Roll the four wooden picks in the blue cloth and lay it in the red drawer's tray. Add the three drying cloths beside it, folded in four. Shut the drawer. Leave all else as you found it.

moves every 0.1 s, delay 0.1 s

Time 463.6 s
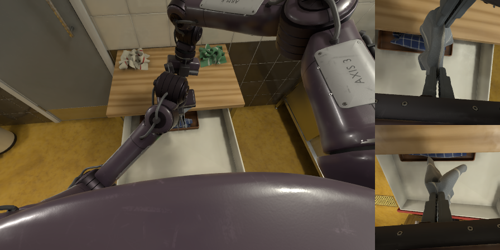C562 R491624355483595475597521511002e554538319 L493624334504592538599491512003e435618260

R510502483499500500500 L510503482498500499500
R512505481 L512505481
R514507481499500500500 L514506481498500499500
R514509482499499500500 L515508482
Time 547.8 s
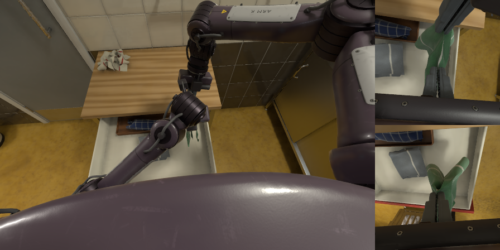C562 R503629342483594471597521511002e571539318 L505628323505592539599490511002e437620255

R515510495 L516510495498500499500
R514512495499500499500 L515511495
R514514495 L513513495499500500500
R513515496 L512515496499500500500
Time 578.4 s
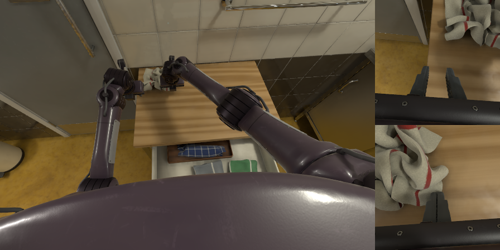C562 R480665396495591541599501512015e534585307 L439647370495590544599500511028e439620258

hold
hold
hold
hold
R502502497
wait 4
R501497497
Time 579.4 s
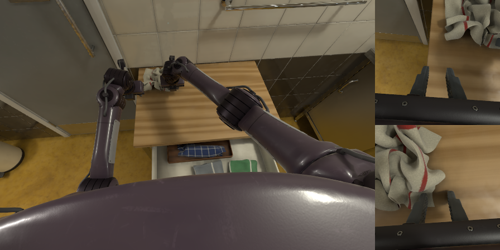C562 R480665396495591541599501512034e534585307 L439647370495590544599500511028e439620258

R500494495500500499500
R498493494500500499500
R498493493500500499500
hold
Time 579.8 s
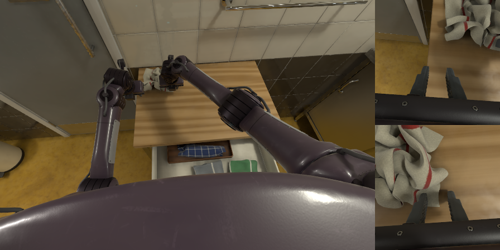C562 R479663394496591540599499512034e535586306 L439647369495590544599500511028e439620257

R501497497
hold
hold
R501499498
hold
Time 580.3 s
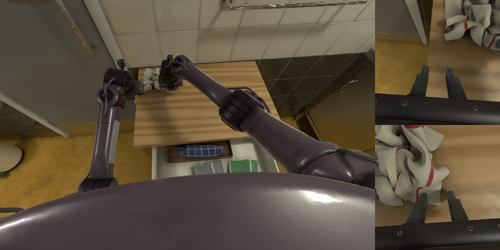C562 R478662394496591540599499512034e535587307 L439647369495590544599500511028e439620257

R501499498500500500493
R500499498
R499498497
R499498497
R499499497
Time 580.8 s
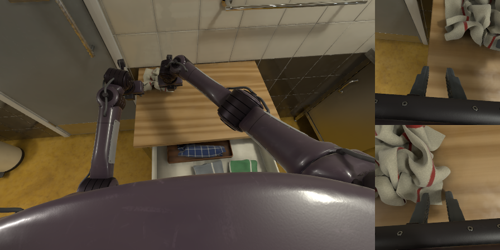C562 R478662394496592540599499512027e535586306 L439647369495590544599500511028e439620257

R498499496500500501500
R497499496
R498500496
R498500497
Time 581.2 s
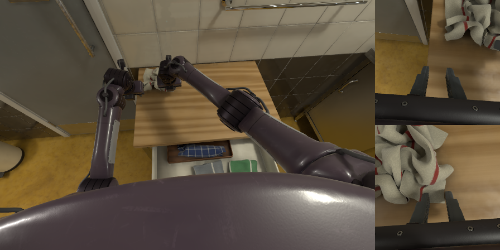C562 R476663393495592540599500512027e534586306 L439647369495590544599500511028e439620257

R500502498
R501501498
R501500498
R501500498
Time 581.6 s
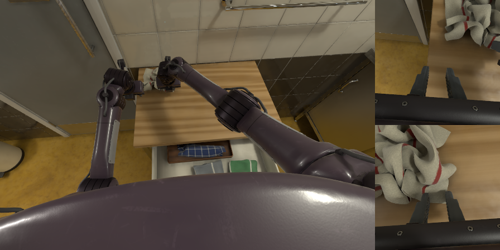C562 R476664393495592540599500512027e533586306 L439647369495590544599500511028e439620257

hold
hold
hold
R502499498
R502500499
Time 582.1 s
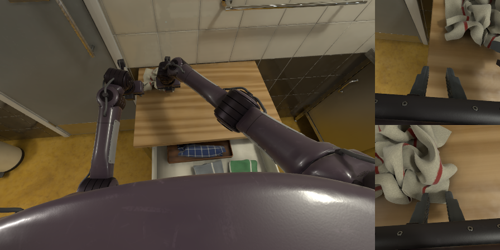C562 R475664393495592540599500512027e532586306 L439647370495590544599500511028e439620257

R502501499
R501501499
R501501499501500500497
R501501498501500500496
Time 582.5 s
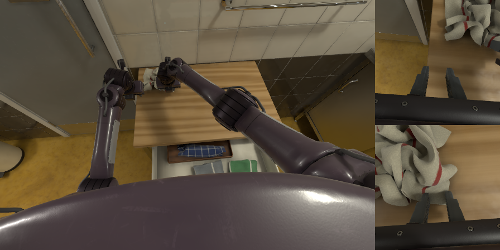C562 R475665394495591541599500512027e531585306 L439647370495590544599500511028e439620257

R502502498500500500509
hold
hold
hold
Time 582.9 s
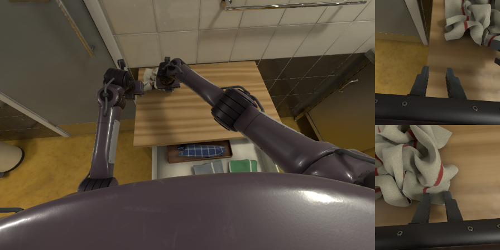C562 R475665394495591541599500512026e530584306 L439647370495590544599500511028e439620258

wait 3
R503501497500500500493
hold
R503502497
R503502497499500500504
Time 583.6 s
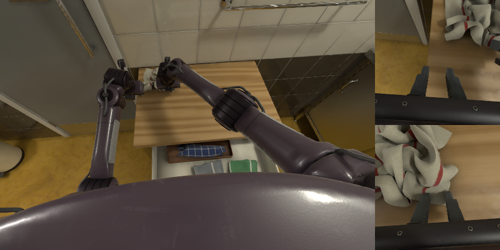C562 R475665394495591541599500512026e531585306 L439647370495590544599500511028e439620258

hold
R503501497500500500493
hold
R503502497
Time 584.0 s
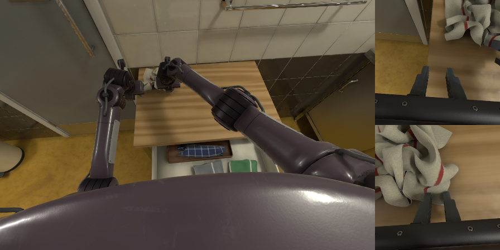C562 R475665394495591541599500512020e531585306 L439647370495590544599500511028e439620258

R503502497500500500504
R503502497500500500504
R503502497499500500504
hold
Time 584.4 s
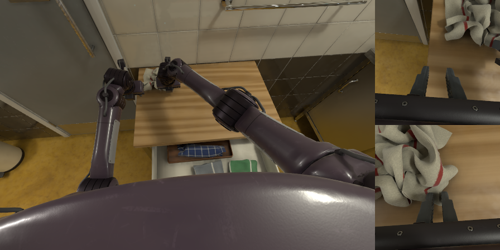C562 R475665394495591541599500512013e531585306 L439647370495590544599500511028e439620258

hold
hold
R503502497500500500504
hold
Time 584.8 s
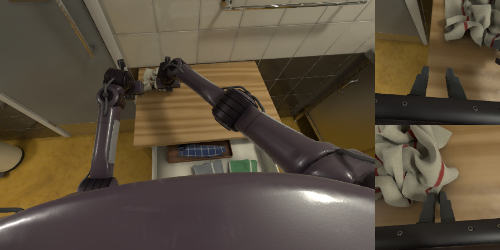C562 R475665394495591541599500512003e531585306 L439647370495590544599500511028e439620258

R503502497500500500504
hold
hold
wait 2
R503503498
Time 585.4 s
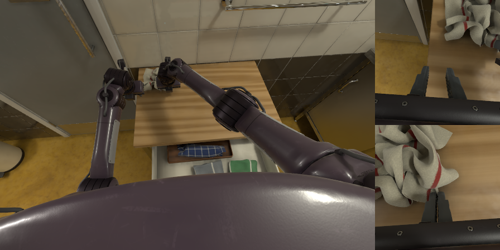C562 R475665394494591541599501512002e531585306 L439647370495590544599500511028e439620258

hold
R503502497
hold
hold
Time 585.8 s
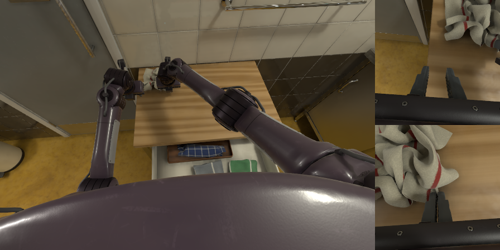C562 R475665394494591541599500512002e531585306 L439647370495590544599500511028e439620258

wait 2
R505497497
R509495497
R513490497499500500500
R517487496
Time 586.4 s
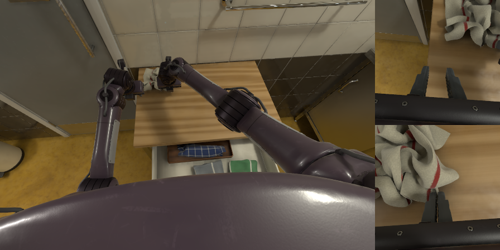C562 R477664393495591540599500512002e536587306 L439647370495590544599500511028e439620257

R521489497
R525495498
R527498499
R527500498500501501500
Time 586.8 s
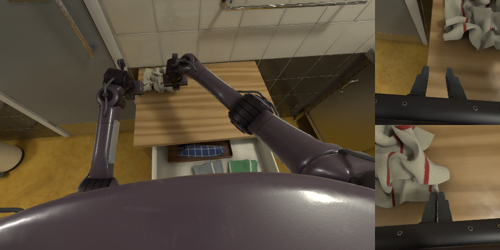C562 R487660393495592540599500512002e547592306 L439647370495590544599500511028e439620257

R526500498
R526500499500500501500
R526499499
R526499498499500501500
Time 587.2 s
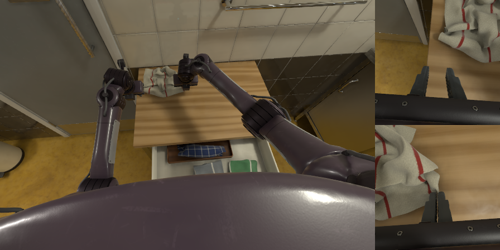C562 R498660393494591540599502511002e556595304 L439647370495590544599500511028e439620257

R526500499e517500499
R526500499500500501500e517499499
R526499499500500501500
R525499498
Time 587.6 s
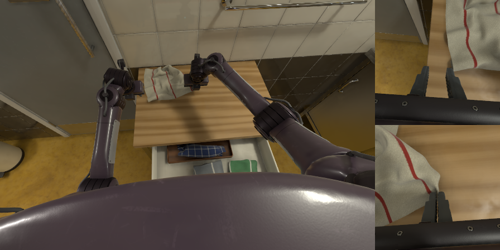C562 R510661393493592540599503511002e565596303 L439647370495590544599500511028e439620257

R524500498500500501500
R521500499
R516499499500500501500
R511500499
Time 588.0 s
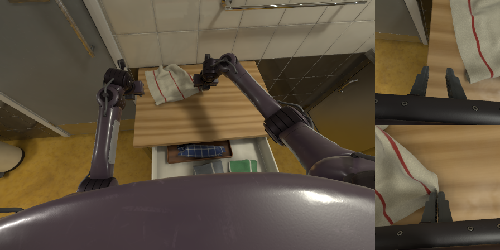C562 R519661394491591540599504511002e571597301 L439647370495590544599500511028e439620257

R506499499
hold
hold
hold
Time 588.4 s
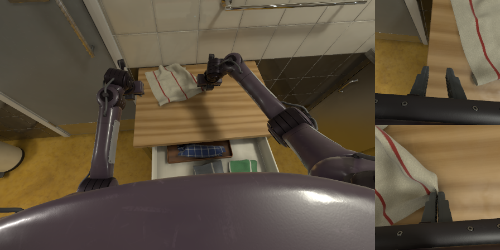C562 R522661394491592539599505511002e571597301 L439647370495590544599500511028e439620257

hold
hold
R499500500
R498500500
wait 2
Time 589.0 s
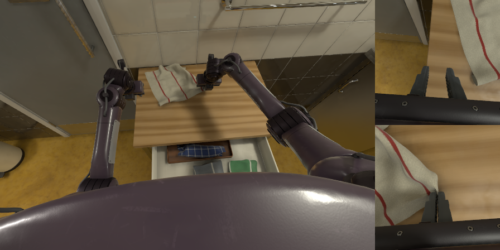C562 R521661394491592539599505511002e571597301 L439647370495590544599500511028e439620257

hold
L505500501
L510502503
L516504505499499500500
L521504507
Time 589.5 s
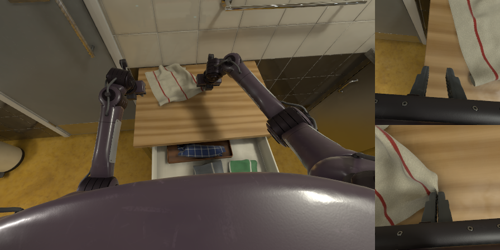C562 R521661394491592539599505511002e571597301 L442648371495590543599500512028e438619259

L524505509
L526506509499500500500
L527506509
L528506509
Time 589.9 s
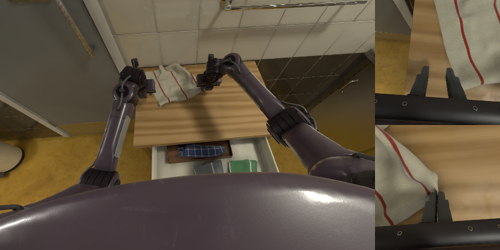C562 R521661394491592539599505511002e571597301 L453651375494591541599500512028e440616265

L526509509499500500500
L523513508
L516517506
L508520504
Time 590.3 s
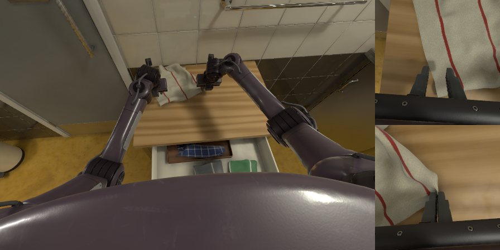C562 R521661394491592539599505511002e571597301 L463657380494591540599501512028e442614270

L504517502
L502511501
L501505500
hold
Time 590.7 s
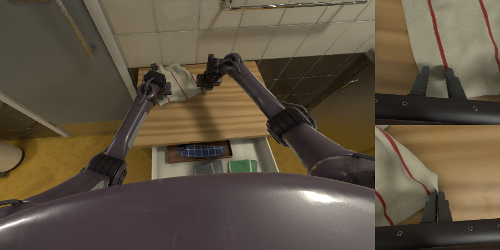C562 R521661394491592539599505511002e571597301 L465664381494591540599501513028e443613271

hold
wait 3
L499499498
hold
L499499499
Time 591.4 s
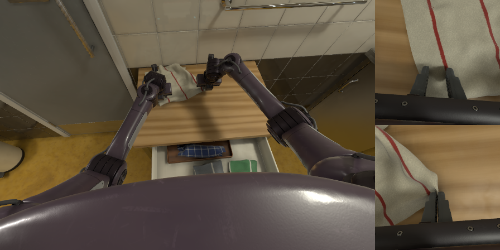C562 R521661394491592539599505511002e571597301 L465664381494591540599501512028e443613271

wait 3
L499500499
hold
L500501500
L500501500
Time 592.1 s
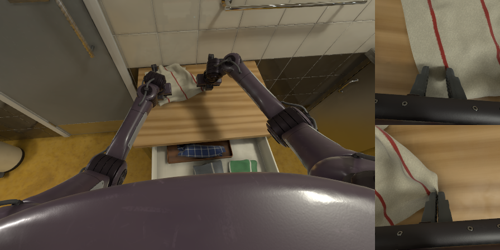C562 R521661394491592539599505511002e571597301 L465664381494591541599501512028e443613271

hold
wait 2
L499500500
L498501503
L498501506
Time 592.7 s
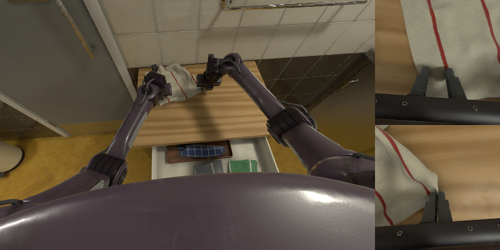C562 R521661394491592539599505511002e571597301 L465665382494591541599501512028e444612272

L498501507
L497500508
L497499509
L497499509500500499500
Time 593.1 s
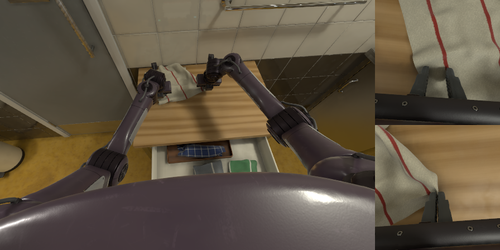C562 R521661394491592539599505511002e571597301 L464665386494591540599501512028e445610276

L497498510
L497498509
L497498509
L497499509
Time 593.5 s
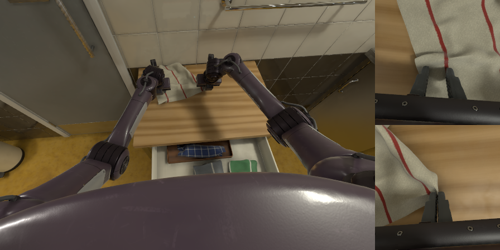C562 R521661394491592539599505511002e571597301 L463664390495591540599500512028e446606280

L498500509
L498500507
L498500504
L499500501
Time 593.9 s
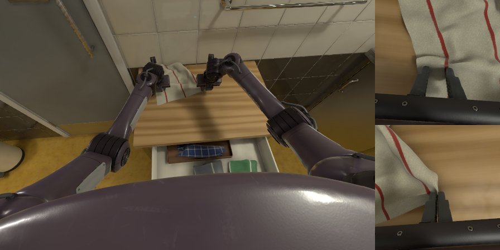C562 R521661394491592539599505511002e571597301 L462665395495591540599500512028e447603284

hold
hold
L499495498500500500497
L499492496
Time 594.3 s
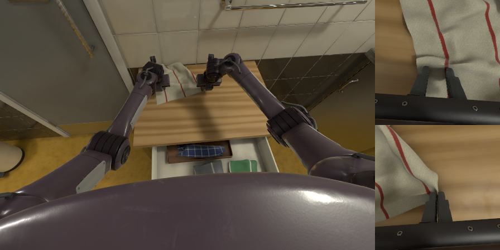C562 R521661394491592539599505511002e571597301 L462664395495591540599500512028e447603284

L500489492
L501488487500499500500
R500498498 L500490482500497500500
L500495477500496500500
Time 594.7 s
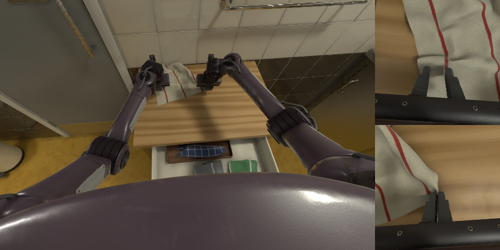C562 R521661394491592539599505511002e571597300 L463660391495591540599500514026e445608279

L501497476500496500500
L501496476500496500500
L501496476500496500500
L502498476500496500500
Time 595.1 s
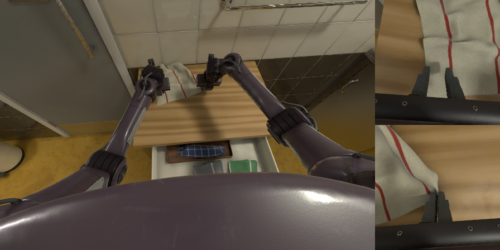C562 R521661394491592539599505511002e571597301 L463658381492591540598500520026e442614270

L501501478500495500500
L501504481500495500500
L501506486500496500500
L500505491500497500500
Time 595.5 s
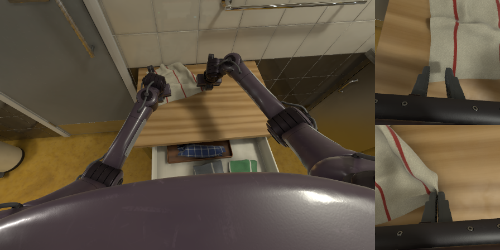C562 R521661394491592539599505511002e571597301 L464660372489591540596500527026e440617264

L500502495
hold
hold
L499500499
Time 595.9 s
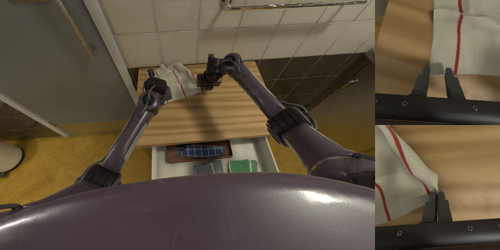C562 R521661394491592539599505511002e571597301 L464661371489591539596500528026e439617264

hold
L499503499500499500500
L499506500
L500507501500499500500
L500506501500498500500
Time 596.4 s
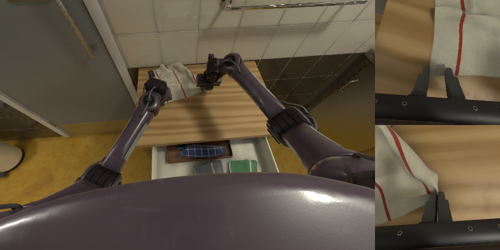C562 R521661394491592539599505511002e571597301 L464663371488591539595500530026e440617264

L499503500
L499500499500500500500
hold
hold
hold
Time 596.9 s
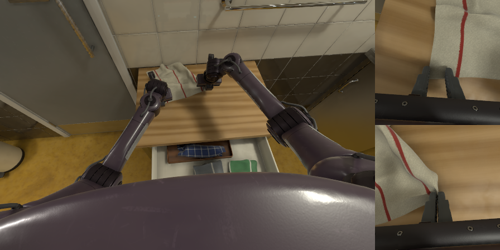C562 R521661394491592539599505511002e571597301 L464664371487591539595500531026e440617264

L500500500
L499501500
L499502500
L499503500
hold
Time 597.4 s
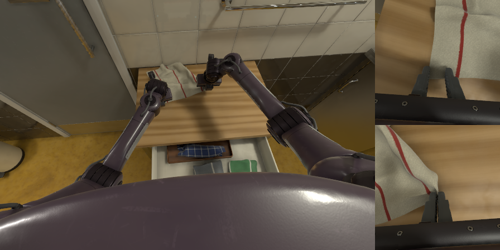C562 R521661394491591539599505511002e571597301 L464665372487591539595500531026e440617265

hold
hold
L499503499500500500493
hold
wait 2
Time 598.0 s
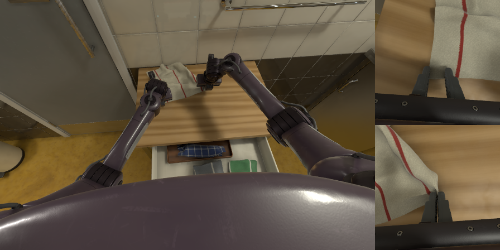C562 R521661394491592539599505511002e571597301 L464665372488591539595500531019e440616265

L499503498499500500493
hold
L499503498500500500496
hold
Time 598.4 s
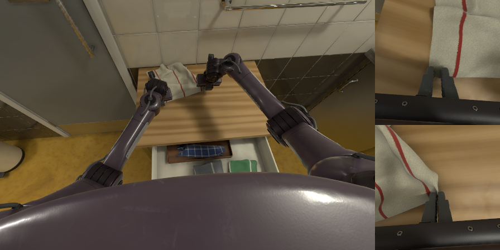C562 R521661394491592539599505511002e571597301 L464665372488591539595500531008e440616265

L499503498499500500497
hold
L498503498499500500497
hold
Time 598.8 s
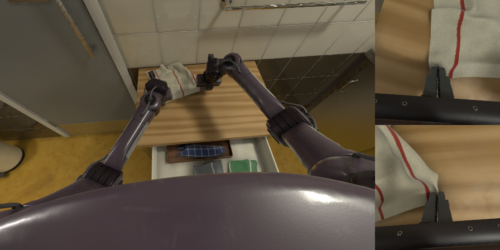C562 R521661394491592539599505512002e571597301 L464665372488591539595500530002e440616265

hold
L498503498500500501504
hold
hold
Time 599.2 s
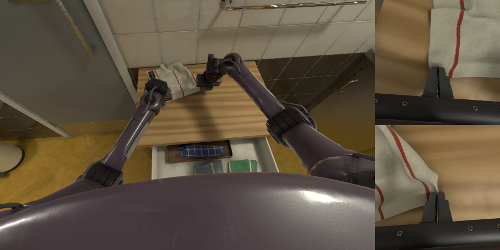C562 R521661394491592539599505512002e571597301 L464665372488591539595500530002e440616265

hold
hold
L498504498
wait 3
R501498499 L498501498
R501496497 L498499498
R501493495501499500500 L498494498500501500500
R501490493 L498489497501502501500
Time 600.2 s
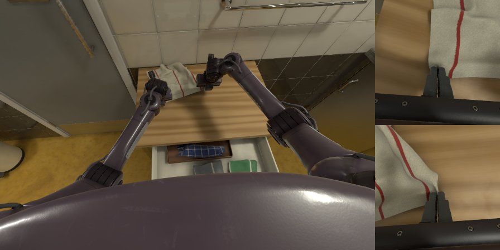C562 R521660393490591539599505512002e572598300 L464664372488591539596500529002e440617264

R501487491501499499500 L498485496501502501500
R500484490 L498483496501502501500
R500483489501499499500 L498482496501502500500
R499483489502499499500 L498481496501502500500
